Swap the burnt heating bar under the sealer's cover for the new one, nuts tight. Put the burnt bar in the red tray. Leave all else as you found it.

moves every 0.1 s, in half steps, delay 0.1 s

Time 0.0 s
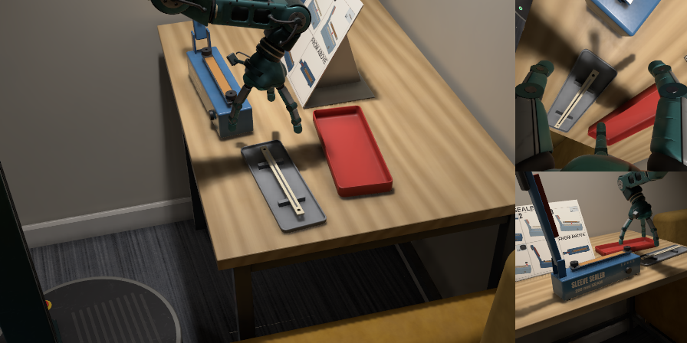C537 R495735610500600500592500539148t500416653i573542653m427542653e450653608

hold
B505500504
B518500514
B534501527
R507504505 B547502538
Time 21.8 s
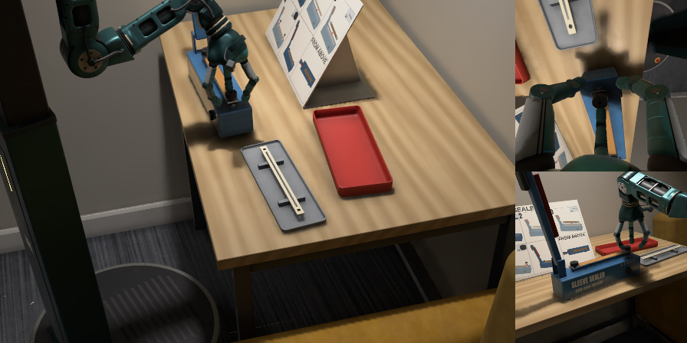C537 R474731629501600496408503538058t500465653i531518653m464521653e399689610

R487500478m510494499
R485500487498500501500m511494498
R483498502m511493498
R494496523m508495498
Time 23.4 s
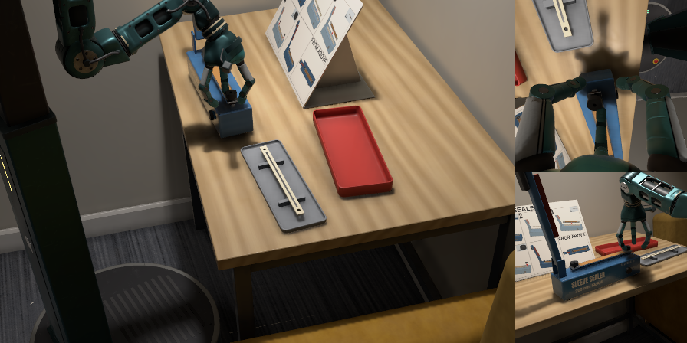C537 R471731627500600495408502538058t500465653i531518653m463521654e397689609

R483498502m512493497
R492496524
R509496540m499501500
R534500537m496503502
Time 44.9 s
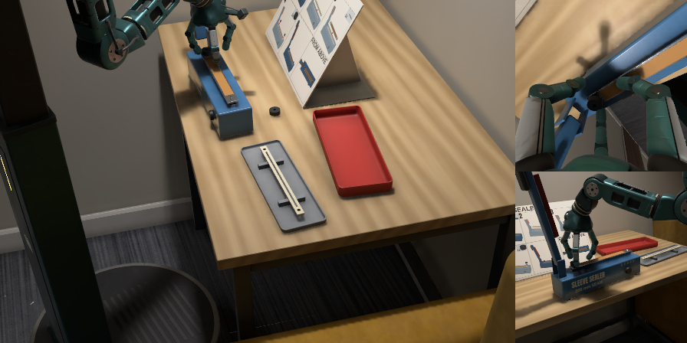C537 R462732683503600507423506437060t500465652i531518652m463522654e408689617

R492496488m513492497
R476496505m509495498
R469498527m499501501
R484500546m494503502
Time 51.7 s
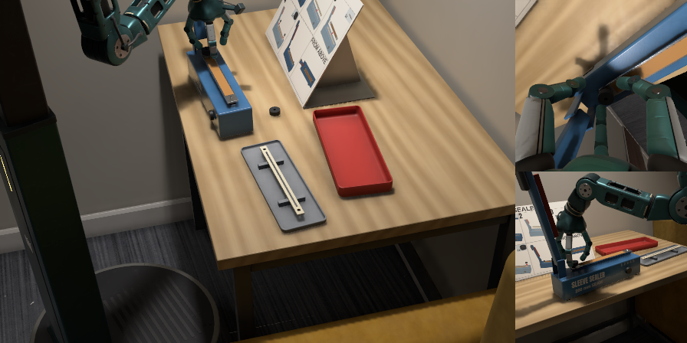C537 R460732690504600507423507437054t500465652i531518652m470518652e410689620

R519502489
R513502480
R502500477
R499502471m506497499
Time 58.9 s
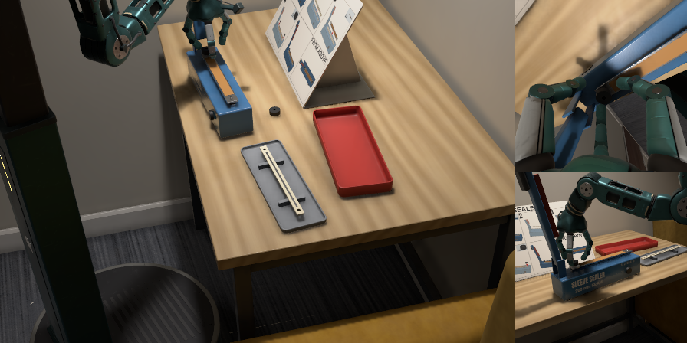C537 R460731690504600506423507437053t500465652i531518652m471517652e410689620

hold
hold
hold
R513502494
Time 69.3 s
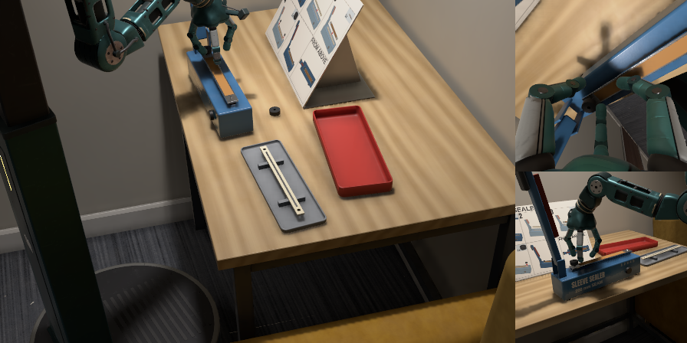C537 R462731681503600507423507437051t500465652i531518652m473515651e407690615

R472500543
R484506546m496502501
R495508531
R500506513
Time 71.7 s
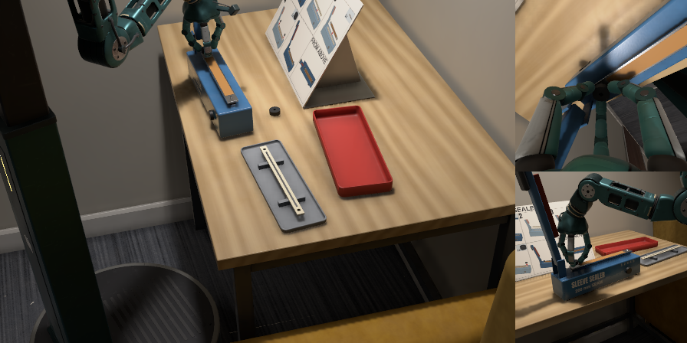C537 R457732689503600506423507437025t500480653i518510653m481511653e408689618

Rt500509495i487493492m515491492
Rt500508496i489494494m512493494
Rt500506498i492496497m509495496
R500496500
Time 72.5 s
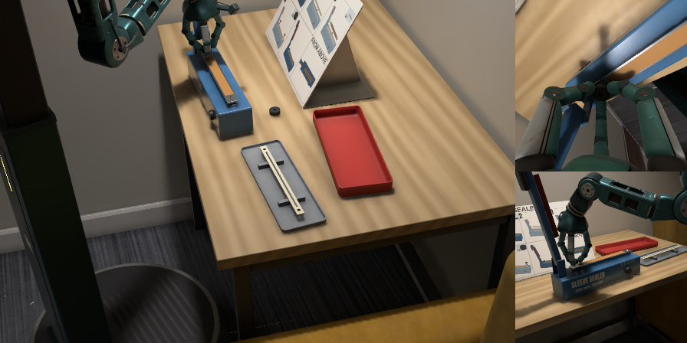C537 R457731689503600506423507437023t500480652i517510652m483510652e408689619

hold
R500490500
R504478500
R523468502500504500500
R548468503500506500500
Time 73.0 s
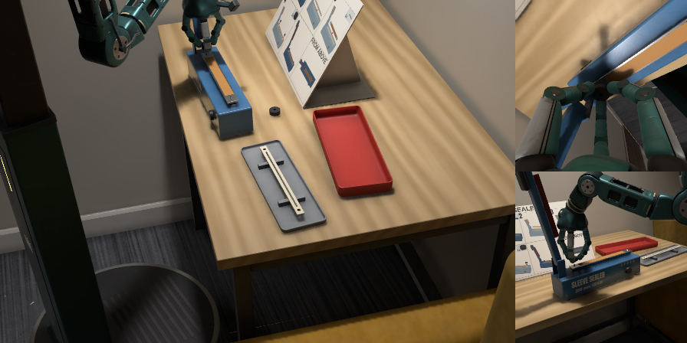C537 R457728689503600507423507437023t500480652i517510652m483510652e409689619

R574492506500508500500
R588526506500510500500
R585558505500512500500
R573574504500510500500t500507497i490495495m510494496
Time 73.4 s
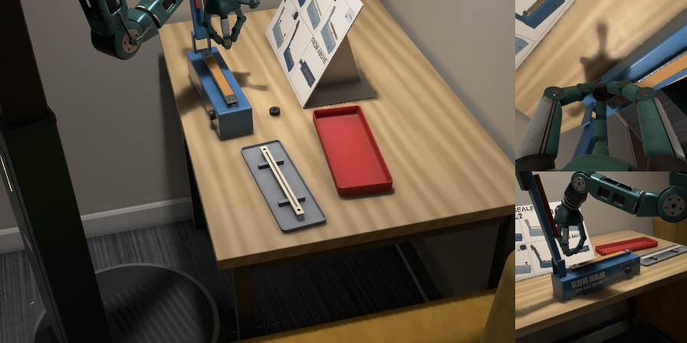C537 R472729690503600506419506442023t500480652i517510652m483510652e415688625

R562586503500508500500t500508496i488494494m511493495
R551586504499506498500t500509496i487493494m513493494
R535576503501504497500
R521562501i488493494
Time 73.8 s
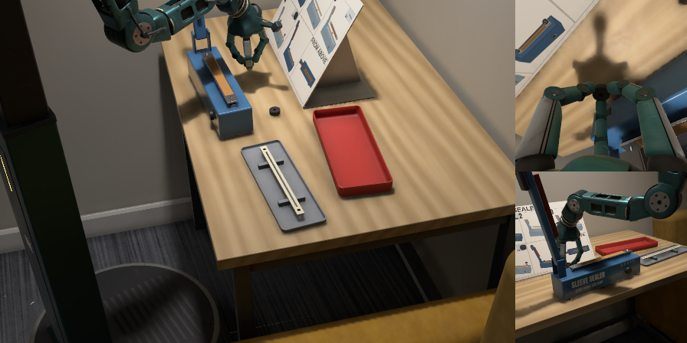C537 R485746691503600505416505446022t500481652i517510652m483510652e421686630

R509550500502502499500
R503540501
R500524500
Rt500506497i492496496m509495496
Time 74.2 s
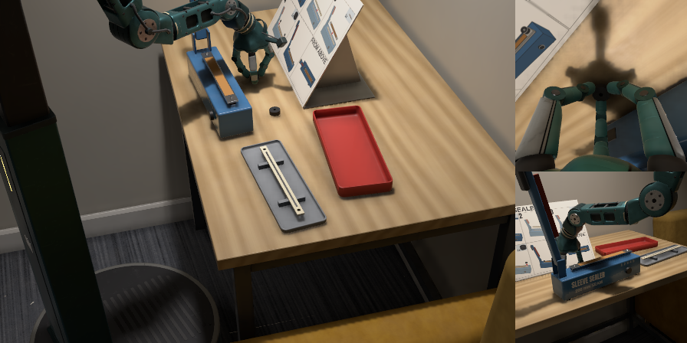C537 R486756691503600506415506448022t500481652i517510652m483510652e424685632

Ri492496496
Rt500506498i492496496
Rt500504498i493497497m507496497
Rt500502499i498499499m502499499
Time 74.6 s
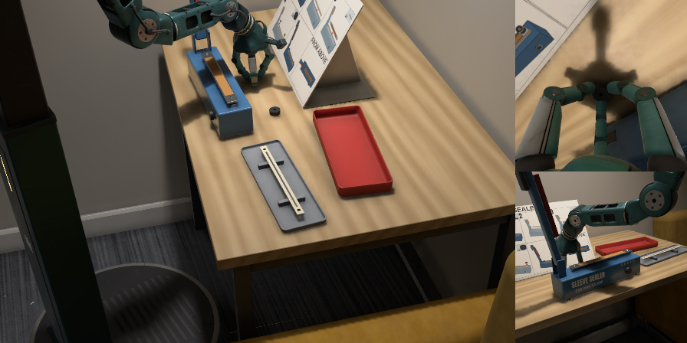C537 R486756691504600506415506448023t500480652i517510652m483510652e424685632

Rt500499500i501500500m499500500
Rt500499500i501501500m499501500
Rt500498500i501501500m499501500
Rt500498500i502501500m498501500
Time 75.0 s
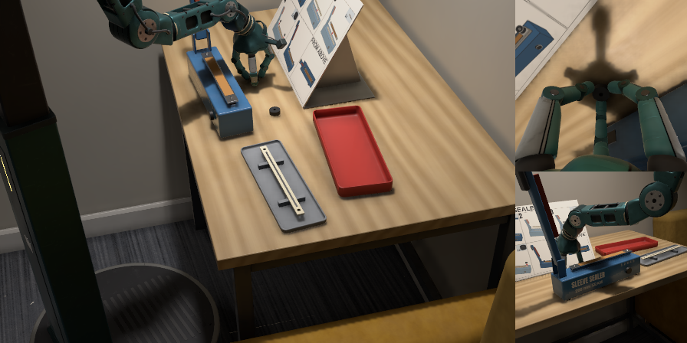C537 R486756691504600506415506447026t500479652i518511652m481511652e424685632

Rt500494500i505503500m495503500
Rt500488500i510506500m490506500
Ri510506500m490506500
Rt500492500
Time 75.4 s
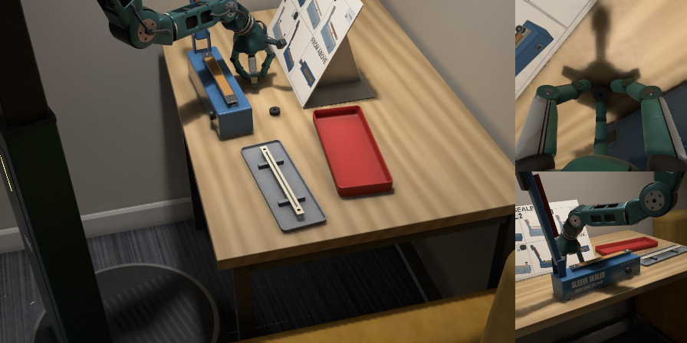C537 R486756691504600506415506447041t500470652i525514652m475514652e424685632

hold
Rt500498501
R500498500
R500492500
R500486500
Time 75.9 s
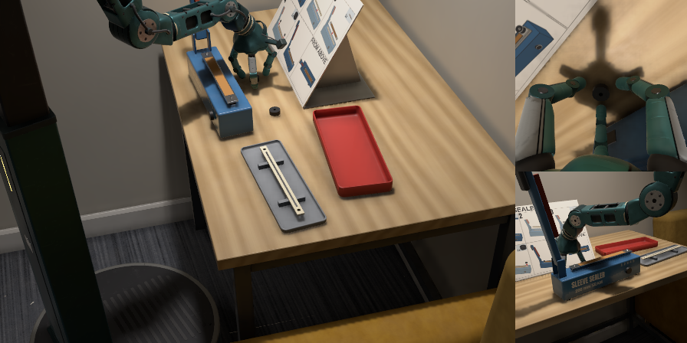C537 R486756691504600506415506448053t500464652i530517652m470518652e424685632

R500480500
R499472498500502500500
R496460491500510500500
R491448482498520501500
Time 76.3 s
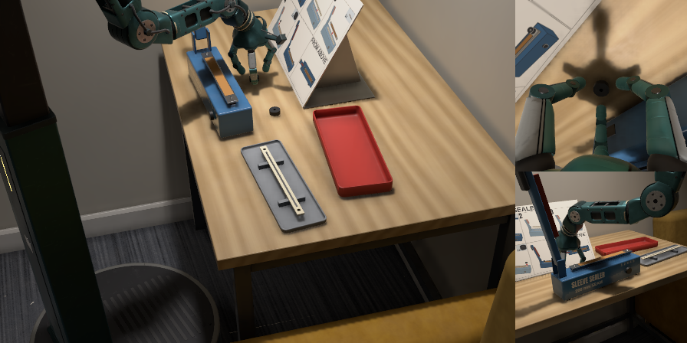C537 R486752691504600506415507448054t500464653i530517652m470518652e423686631

R487448473499530503500
R483454466500536504500
R481460462500540504500
R481460462497540504500
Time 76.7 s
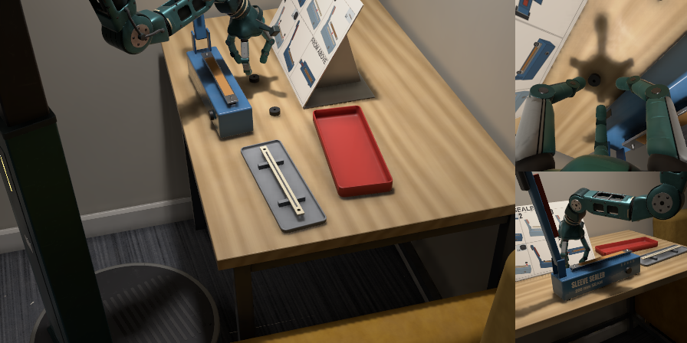C537 R484742686504600506407505465054t500464653i530517652m470518652e420687628

R482462464497540504500
R482464464497540504500
R482468464497540504500
R482474464497540504500
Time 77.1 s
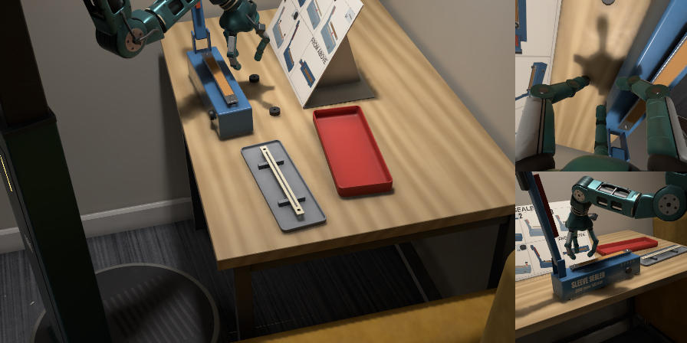C537 R480734678503600504400503493054t500464653i530517652m470518652e417688626

R481480462497540504500
R481486462497540504500
R481490462499540503500
R482494464499540503500
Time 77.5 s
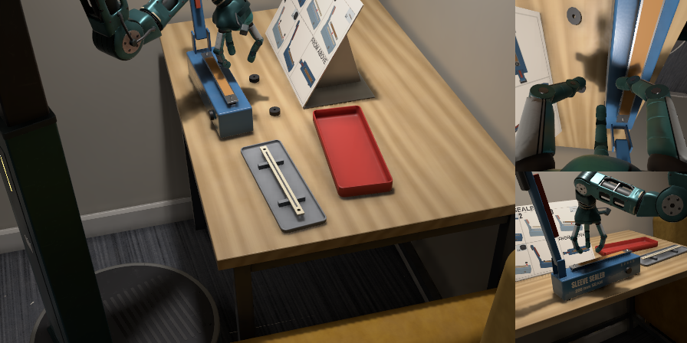C537 R476729670502600503402501521054t500464653i530517652m470518652e415688625

R483498461497540504500
R481500462497540504500
R482500464496540502500
R483500466496538502500
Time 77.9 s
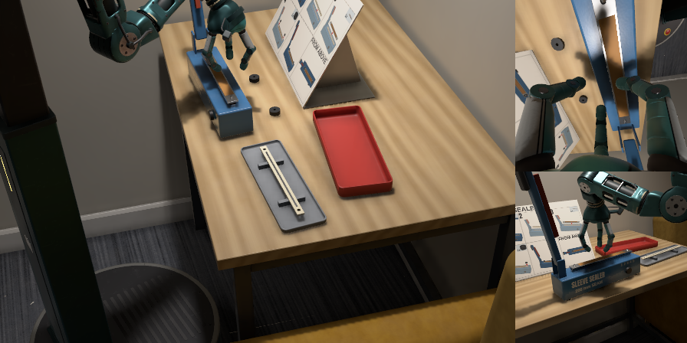C537 R472729663501600502412500548054t500464653i530517652m470518652e414689623

R486500471496530502500
R490500480498522501500
R495500489498512501500
hold
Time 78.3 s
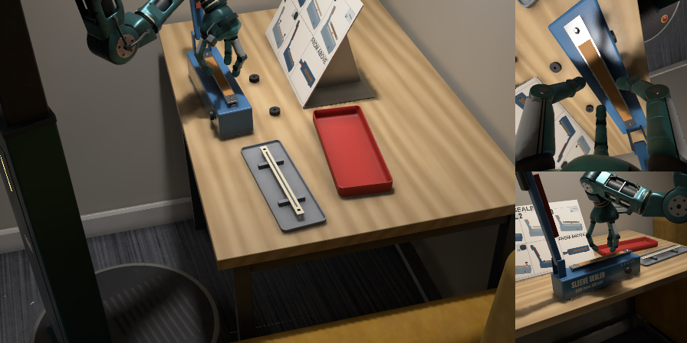C537 R469729657500600500425500567054t500464653i530517652m470518652e413689621

hold
hold
R498510505
R496518511
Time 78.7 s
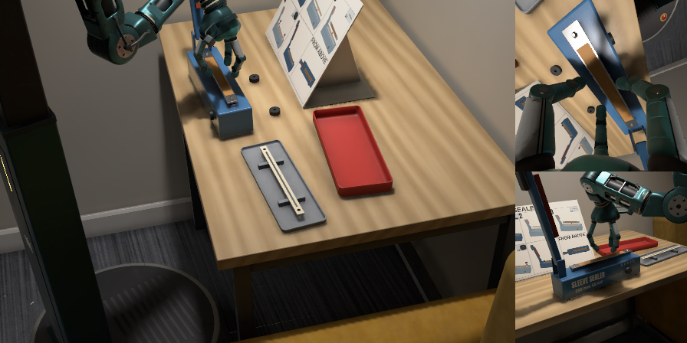C537 R469729656500600500427500568054t500464653i530517652m470518652e413689622

R497522508
R500522504
R500524500
R499522498
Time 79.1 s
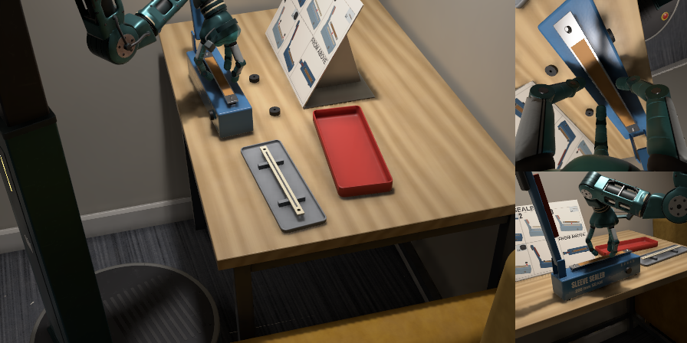C537 R469733658500600500426500568054t500464653i530517652m470518652e413689622

R495516498
R492508497
R492502497
hold
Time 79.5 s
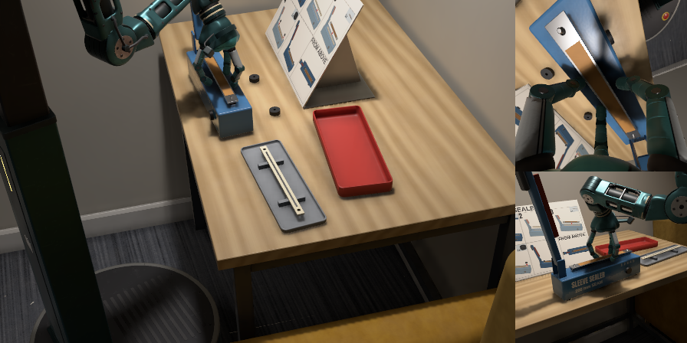C537 R468736657500600500426500568054t500464653i530517652m470518652e412689621

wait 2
Ri492495501
hold
Ri491495501
Ri492495500
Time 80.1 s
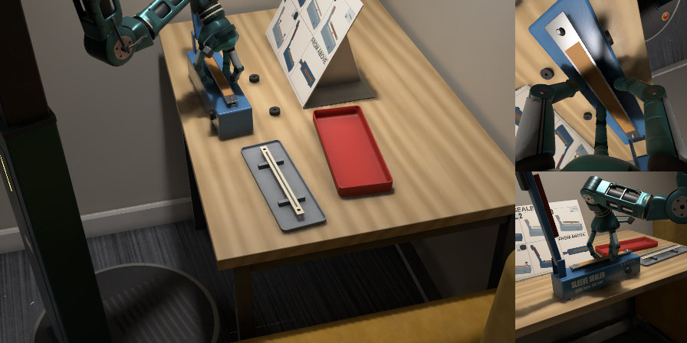C537 R468736657500600500426500568050t500464653i525515653m469518652e412689620

hold
Ri492496498
Ri489494496
Ri486492494
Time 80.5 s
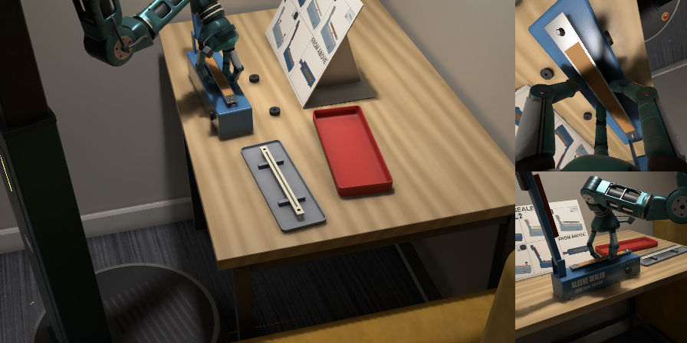C537 R467736657500600500426500568047t500464653i521512654m469518652e412689620

Ri485491493
Rt500502499i484491492m501499500
hold
hold
R500494500
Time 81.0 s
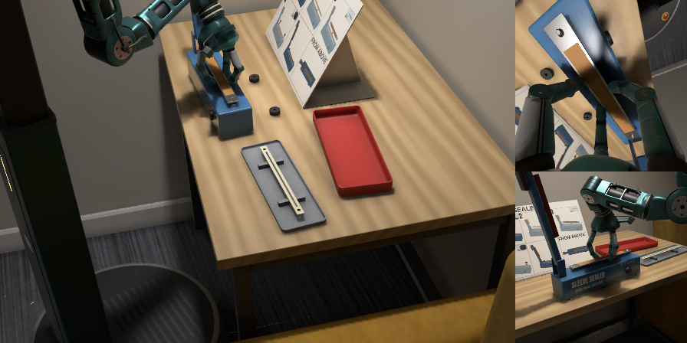C537 R467736657500600500426500568047t500463653i519511653m468518653e412689620

R500488500
R500482500
R500476500
R500474500
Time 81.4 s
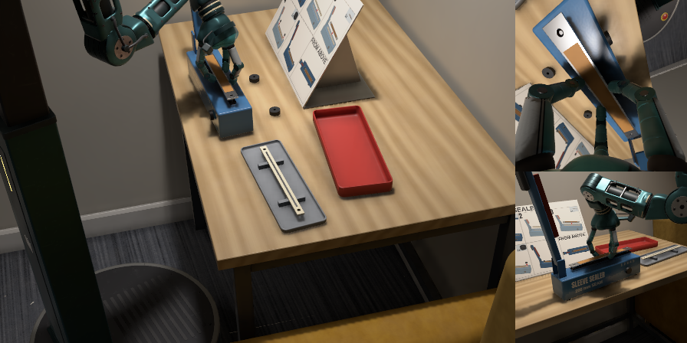C537 R467734657500600500426500568047t500463652i519511653m468518653e412689620

R500474500
R500484500
R500494500501500502500
hold
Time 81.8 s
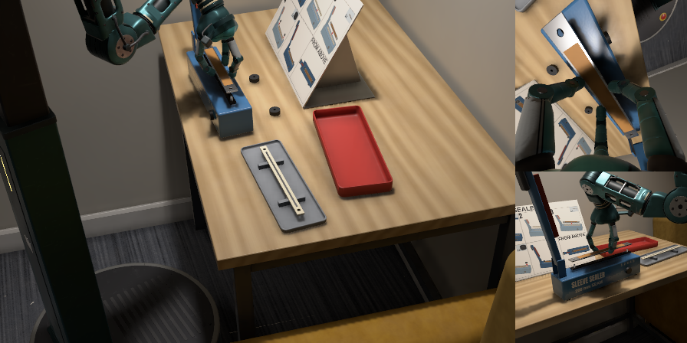C537 R467729657500600500426500568047t500463652i519511653m468518653e412689621

hold
R518500505
R539500512
R569500522
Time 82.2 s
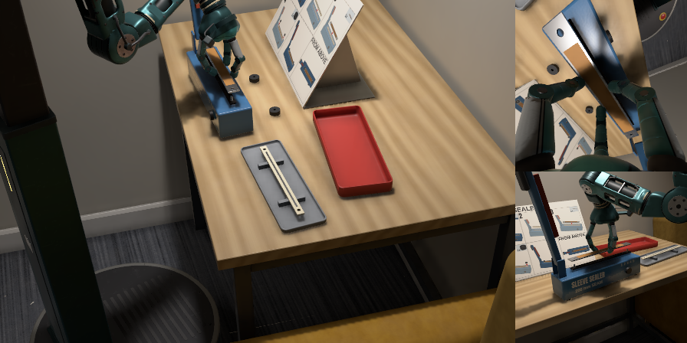C537 R470730658499600500426500568047t500463652i519511653m468518653e413689622

R587502528
R590510529
R581520525499500498500
R560528517
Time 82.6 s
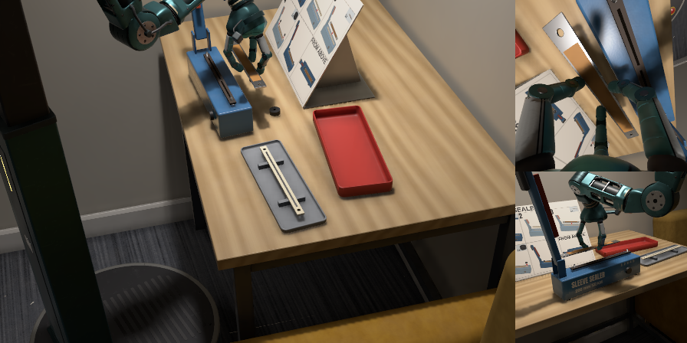C537 R486731663499600500426499568047t500463652i519511653m468518653e424686630

R539534512
R521540507
R513544505
R506544504
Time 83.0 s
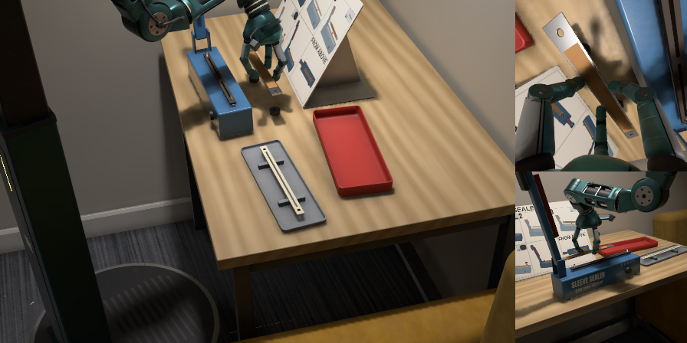C537 R494739665499600499426500568047t500463652i519511653m468518653e431683635

R503546501
R500548500
R500546500
R500542500
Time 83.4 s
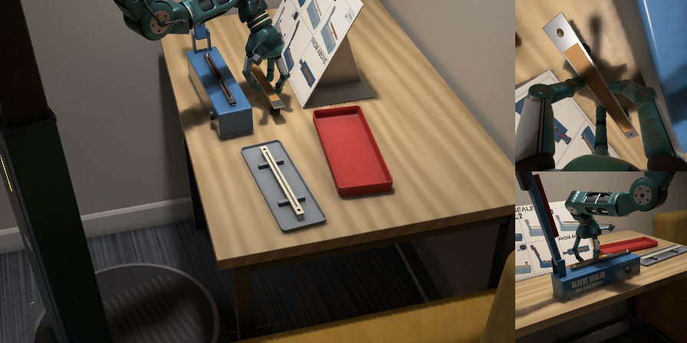C537 R495748665499600499426500568047t500463652i519511653m468518653e432682635

R500536500
R500522500
hold
hold
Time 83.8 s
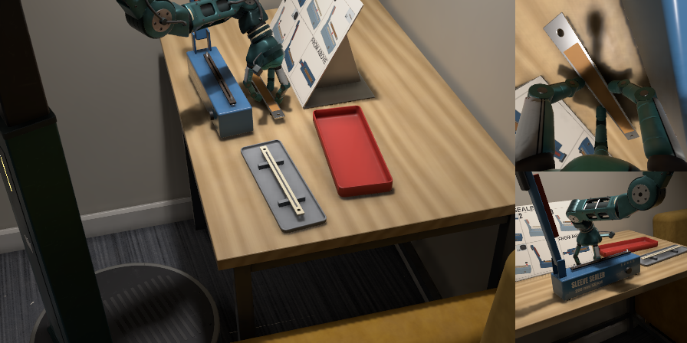C537 R495754665500600500426500568047t500463652i519511653m468518653e433682636

Ri499499500
Rt500501500m501500500
Rt500499500i500500499m499500500
Rt500498500i500500499m498501500
Rt500497500i501500499m497501500
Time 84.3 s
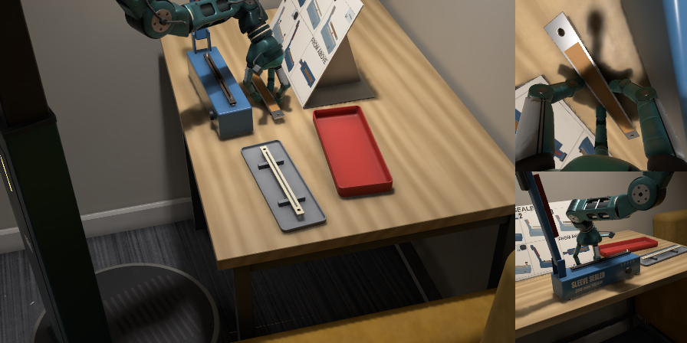C537 R495754665500600500426500568048t500464652i520512654m468518653e433682636

hold
R500492500t500498500
R500484500t500499500
R500478500
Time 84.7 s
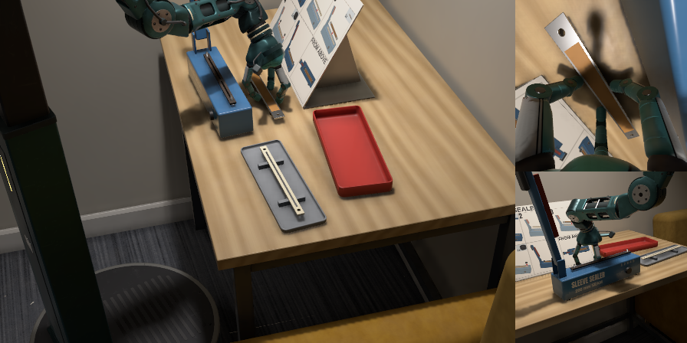C537 R495754665500600500426500568052t500460652i521512653m466520653e433682636

R500472500t500502500i502501500m501499500
R500454500t500503500i506504500m502499500
R497432499t500504500i510506500m503498500
R487414495t500503500
